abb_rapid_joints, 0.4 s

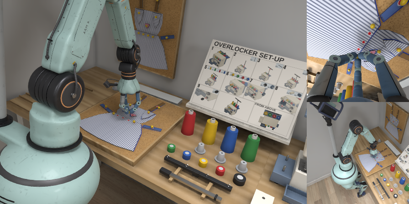R joints 1 15 134 -11 25 11, 315 -29 55, -4 -8 -100, 100 -3 -3, 5, tips 0 -11 146, 8 4 146, -10 6 146. Torso joints 262. Base. Camera -525 -574 668, 78 40 -49, 50 -86 9
MoveAbsJ [1.3,15.4,133.7,-11.3,24.6,10.8], vmax, fine, tool0;
g_MoveTo 4.8;
Set_thumb [0.0,-10.8,146.0];
Set_index [8.1,4.4,145.7];
Set_middle [-9.6,5.6,146.3];
Set_torso [262.0];
Set_base [0.0,0.0,0.0];

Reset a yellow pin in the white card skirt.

MoveAbsJ [1.3,17.8,133.5,-11.3,23.2,10.9], vmax, fine, tool0;
g_MoveTo 0.0;
Set_thumb [0.0,-5.1,143.2];
Set_index [3.4,1.6,143.0];
Set_middle [-2.6,-0.4,141.3];
Set_base [0.1,0.0,0.0];
